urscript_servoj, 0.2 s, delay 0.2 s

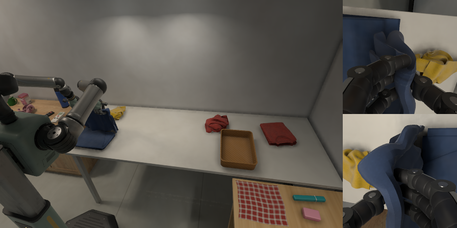R joints 109 6 -117 79 -63 5 -19, 655 -10 231, 31 2 -95, -95 -7 -31, 6, tips 0 -19 144, 23 0 145, 0 5 147, -23 1 145. L joints 114 29 -123 95 -60 2 -21, 647 182 237, 32 1 -95, 94 7 32, 5, tips 0 14 145, 23 4 144, 0 -9 147, -23 0 146. Torso joints 775. Base. Camera -430 -952 1108, 77 26 -58, 27 -96 -7
servoj([1.8946, 0.1072, -2.0360, 1.3819, -1.0966, 0.0926, -0.3403]) # right
rq_move(243) # right
set_thumb([0.000, -0.019, 0.144]) # right
set_index([0.023, 0.000, 0.145]) # right
set_middle([0.000, 0.005, 0.147]) # right
set_ring([-0.023, 0.001, 0.145]) # right
servoj([1.9947, 0.5075, -2.1478, 1.6570, -1.0407, 0.0352, -0.3644]) # left
rq_move(244) # left
set_thumb([0.000, 0.014, 0.145]) # left
set_index([0.023, 0.004, 0.144]) # left
set_middle([0.000, -0.009, 0.147]) # left
set_ring([-0.023, 0.000, 0.146]) # left
set_torso([0.775])
set_base([0.000, 0.000, 0.0000])

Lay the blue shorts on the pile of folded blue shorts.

servoj([1.8899, 0.1617, -2.0512, 1.5952, -1.0666, -0.0647, -0.2004]) # right
rq_move(255) # right
set_thumb([0.000, 0.002, 0.135]) # right
set_index([0.023, -0.007, 0.141]) # right
set_middle([0.000, -0.009, 0.141]) # right
set_ring([-0.023, -0.007, 0.141]) # right
servoj([1.9920, 0.5596, -2.1773, 1.8477, -1.0089, -0.1305, -0.2497]) # left
rq_move(255) # left
set_thumb([0.000, -0.008, 0.134]) # left
set_index([0.023, 0.009, 0.141]) # left
set_middle([0.000, 0.005, 0.141]) # left
set_ring([-0.023, 0.012, 0.140]) # left
set_torso([0.774])
